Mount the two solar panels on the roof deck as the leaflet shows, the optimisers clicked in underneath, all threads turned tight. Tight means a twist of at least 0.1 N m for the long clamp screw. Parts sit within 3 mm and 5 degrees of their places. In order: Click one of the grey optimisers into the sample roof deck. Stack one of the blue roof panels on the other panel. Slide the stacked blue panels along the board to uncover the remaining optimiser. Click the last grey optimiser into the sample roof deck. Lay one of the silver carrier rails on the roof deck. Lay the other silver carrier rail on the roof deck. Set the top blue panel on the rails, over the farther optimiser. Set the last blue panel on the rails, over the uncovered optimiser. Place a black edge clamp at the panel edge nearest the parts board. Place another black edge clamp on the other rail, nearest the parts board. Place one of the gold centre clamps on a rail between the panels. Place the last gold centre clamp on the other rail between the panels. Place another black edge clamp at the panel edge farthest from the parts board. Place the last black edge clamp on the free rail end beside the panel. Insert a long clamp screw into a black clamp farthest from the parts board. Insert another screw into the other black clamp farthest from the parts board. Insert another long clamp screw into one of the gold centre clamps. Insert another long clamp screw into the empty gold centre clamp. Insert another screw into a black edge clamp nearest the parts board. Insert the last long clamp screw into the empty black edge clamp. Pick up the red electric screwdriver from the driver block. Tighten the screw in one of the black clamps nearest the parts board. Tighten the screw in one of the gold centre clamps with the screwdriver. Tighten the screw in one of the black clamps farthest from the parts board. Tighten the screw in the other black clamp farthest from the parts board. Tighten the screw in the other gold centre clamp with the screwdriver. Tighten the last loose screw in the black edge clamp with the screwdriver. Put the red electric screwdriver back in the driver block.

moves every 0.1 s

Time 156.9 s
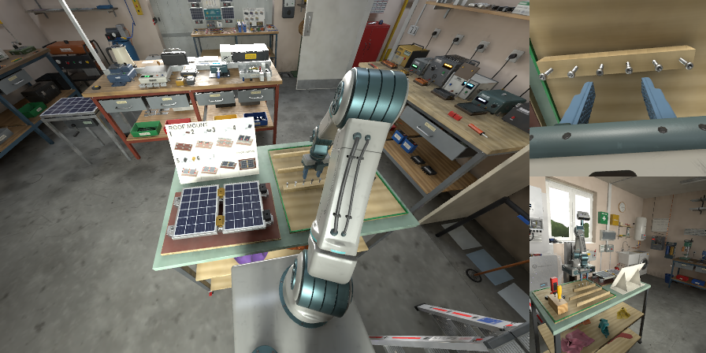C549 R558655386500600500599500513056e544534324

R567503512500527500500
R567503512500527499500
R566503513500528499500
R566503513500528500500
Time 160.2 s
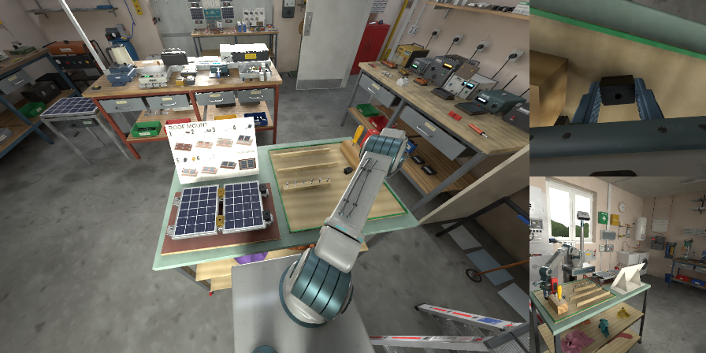C549 R640675401500600500548500412039e583582343

hold
hold
R499488500
R497476500
R491467498501497500500
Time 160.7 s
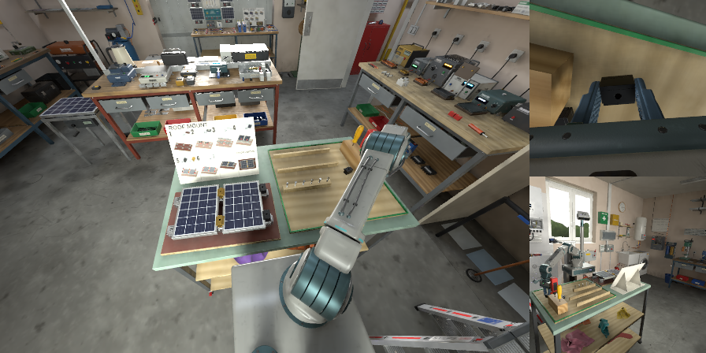C549 R639668401500600500549500413039e582578343

R483467496500494500500
R469471494500490500500
R455479492500485500500
R442486490499481501500
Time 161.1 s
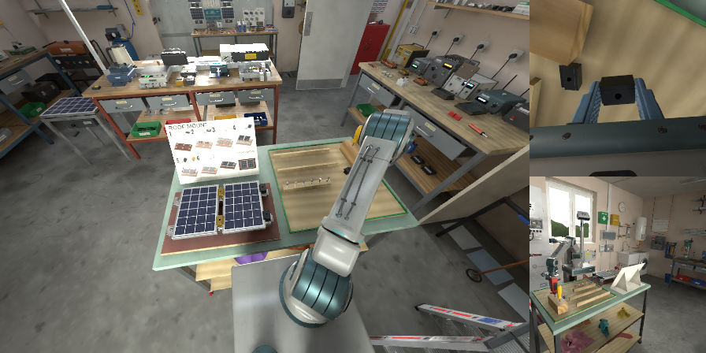C549 R624657398500600501564500423039e574562339

R435491489499478501500
R431495488500477500500
R431495487500477500500
R431494488499478501500
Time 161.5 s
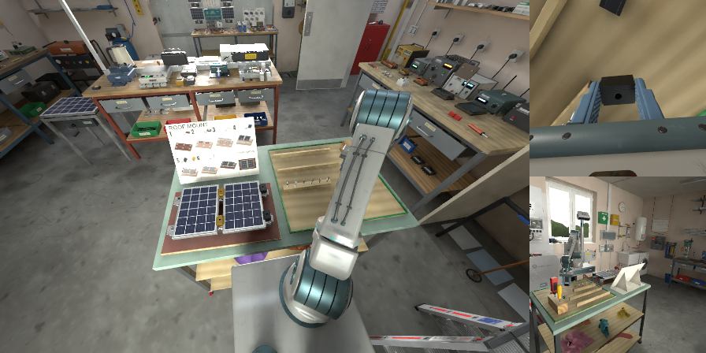C549 R595655393500600501586500448039e560546333

R432495488499478501500
R432495488500477500500
R432494488500477500500
R432494488499477500500
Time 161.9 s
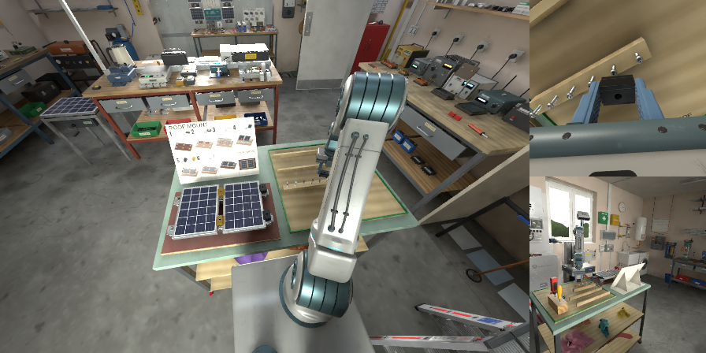C549 R566653388500600500598500480039e547536327

R431495489499477501500
R432495489500477501500
R432495488500478500500
R432495488500478500500
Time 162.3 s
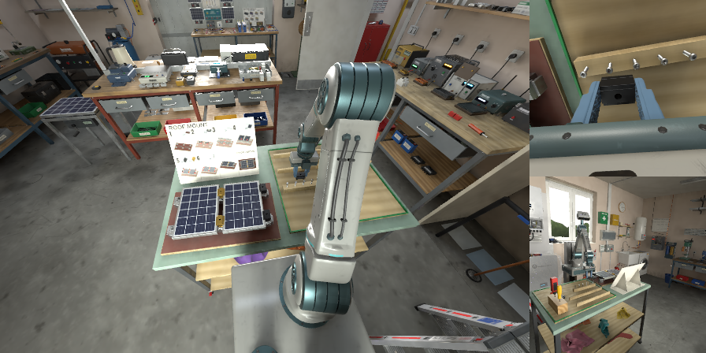C549 R536651383501600500599499513039e536531321

R432495488500477501500
R432494488500477501500
R432495488499477500500
R431495489499477500500
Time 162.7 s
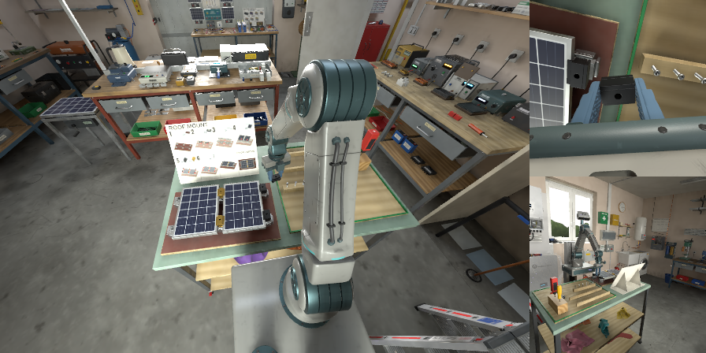C549 R507648378500600500589500546039e526528317

R432495489500477500500
R432494489500478501500
R432494488500478501500
R432495489500477500500
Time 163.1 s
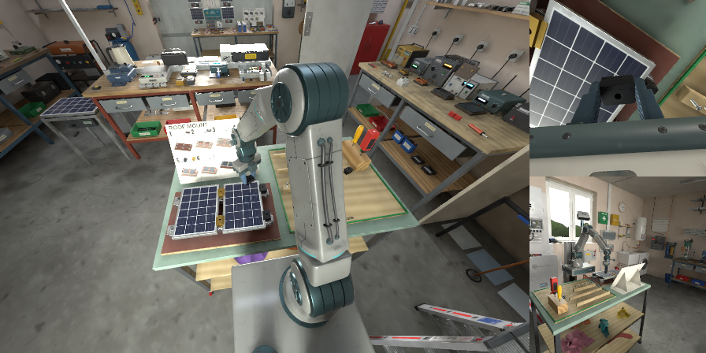C549 R478646373500600500569500573039e516529317

R432496489500477500500
R431495489500477501500
R431495488500477501500
R432495488500477500500
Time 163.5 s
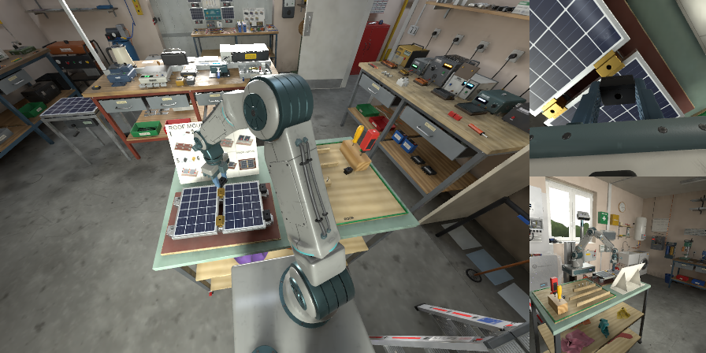C549 R448644367500600500540500592039e505534320

R432495489500478500500
R432495489500478501500
R432495489500477501500
R433497489500477500500
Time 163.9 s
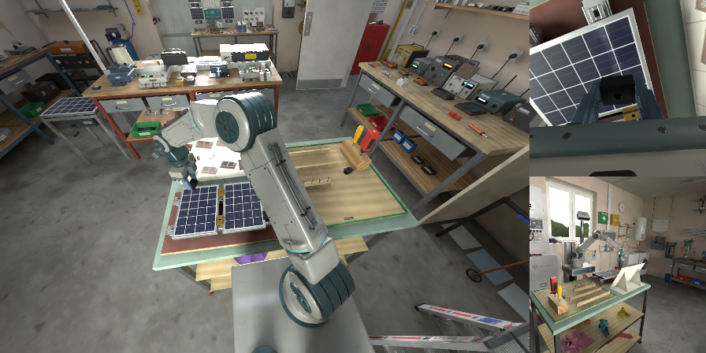C549 R423642363500600500512500599039e491544324

R438500489500479500500
R453509491500485501500
R471518495500490501500
R486523498
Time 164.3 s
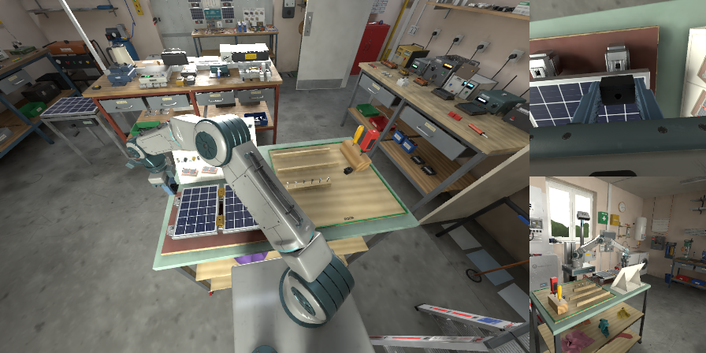C549 R402647359500600499487501599039e477556326

R495522500
R499513500501500501500
hold
R501499500500500500500
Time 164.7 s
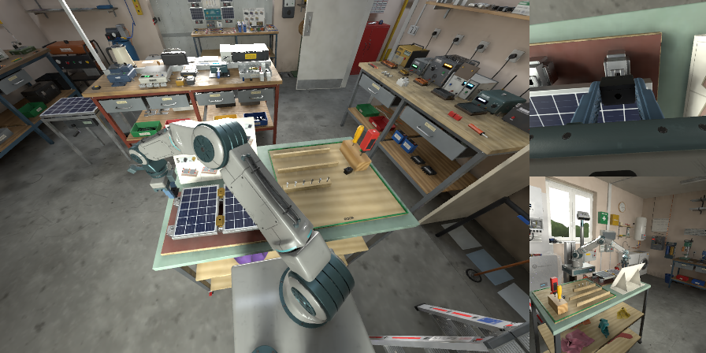C549 R401652359500600500486500599039e475559326

R501500500
hold
R500501500
R500507500501500499500
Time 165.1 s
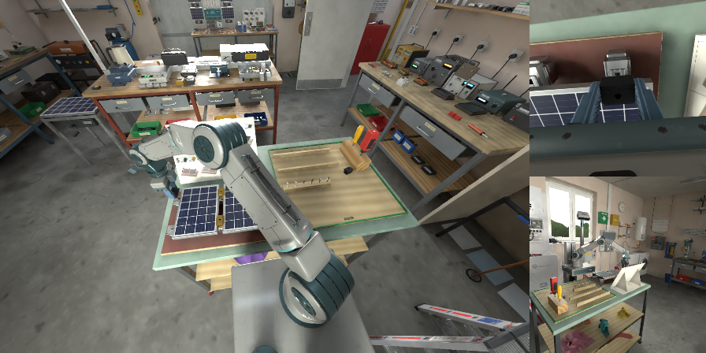C549 R401652359500600500486500599039e475559327

R501514500502500498500
R500516500502500498500
R500515500
R501512500
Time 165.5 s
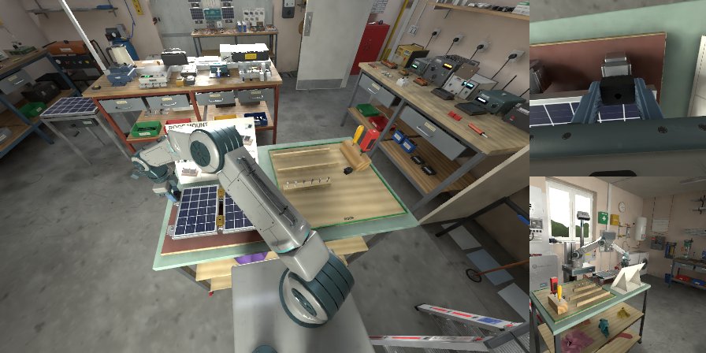C549 R401659359502600502486498599039e473562327

R501509500
R501506500
R500504500
hold
